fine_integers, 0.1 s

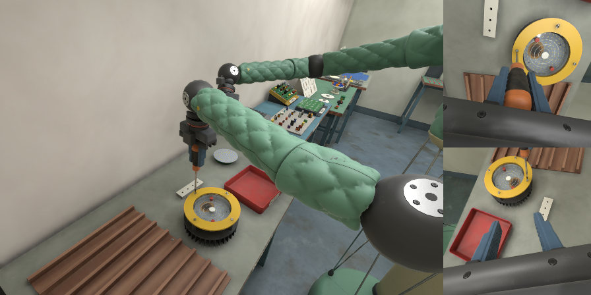R 833 -241 266, 8 70 -71, 99 -10 0, 50. L 898 -41 229, 0 1 -100, -78 62 1, 27. Base. Camera 841 551 658, -2 -85 -53, -100 -3 9
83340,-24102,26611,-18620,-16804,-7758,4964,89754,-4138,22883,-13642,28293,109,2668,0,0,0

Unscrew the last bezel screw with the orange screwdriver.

83343,-24088,26606,-18619,-16804,-7758,4964,89777,-4115,22851,-10848,29547,53,14,-1,2,-1
